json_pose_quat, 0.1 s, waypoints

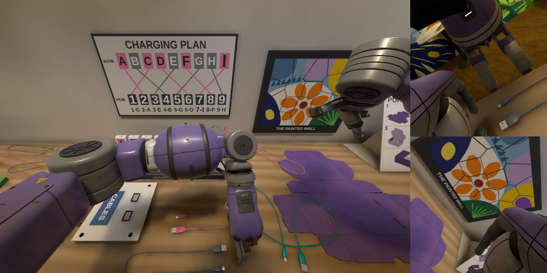R 530 -387 252, -8 -60 -79, 96 -26 11, 13, tips 15 27 125, 15 66 125, 6 43 75, -10 40 66. L 362 -70 51, 0 0 -100, 99 11 0, 12, tips 17 -28 107, 18 -66 108, 6 -43 75, -10 -40 66. Base. Head 0 33. Camera 199 0 442, 84 0 -54, 0 -100 0
{"right": {"position": [0.530, -0.387, 0.252], "rotation": [0.232, 0.764, 0.560, -0.221], "gripper": 0.013, "thumb": [0.015, 0.027, 0.125], "index": [0.015, 0.066, 0.125], "middle": [0.006, 0.043, 0.075], "ring": [-0.010, 0.040, 0.066]}, "left": {"position": [0.362, -0.070, 0.051], "rotation": [0.000, 0.668, 0.745, 0.000], "gripper": 0.012, "thumb": [0.017, -0.028, 0.107], "index": [0.018, -0.066, 0.108], "middle": [0.006, -0.043, 0.075], "ring": [-0.010, -0.040, 0.066]}, "base": [0.000, 0.000, 0.000], "head": [-0.001, 0.571]}

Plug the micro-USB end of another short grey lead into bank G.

{"right": {"rotation": [0.233, 0.762, 0.563, -0.220], "gripper": 0.014, "thumb": [0.016, 0.027, 0.125], "index": [0.013, 0.068, 0.125], "middle": [0.006, 0.043, 0.074]}, "left": {"position": [0.357, -0.044, 0.014], "rotation": [0.000, 0.666, 0.746, 0.000], "thumb": [0.018, -0.027, 0.106], "index": [0.017, -0.066, 0.107], "middle": [0.006, -0.044, 0.074], "ring": [-0.010, -0.040, 0.065]}, "head": [-0.005, 0.572]}
